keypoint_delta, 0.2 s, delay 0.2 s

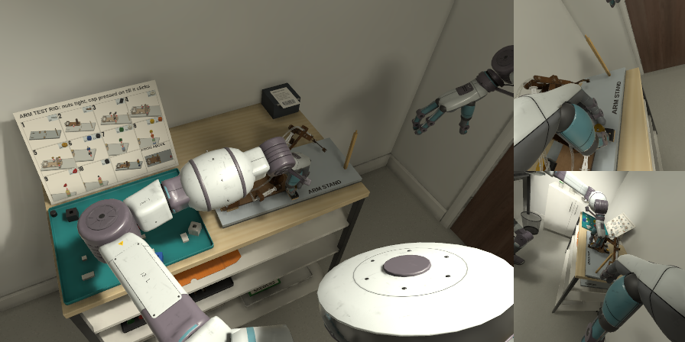R 604 791 902, -1 100 0, -100 -1 -1, 119, tips 21 -14 152, 30 130 154, 6 130 155. L 154 953 792, -1 100 0, -53 -1 -85, 15, tips 25 -39 152, 33 -72 152, 8 -76 153. Base. Camera 1015, 3 75 67, 100 -4 0

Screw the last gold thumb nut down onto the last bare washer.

R501501501499500500499500500t500500500i500500500m500500500 L498499504504500523504499480t496484495i500502500m500505498 B500500500
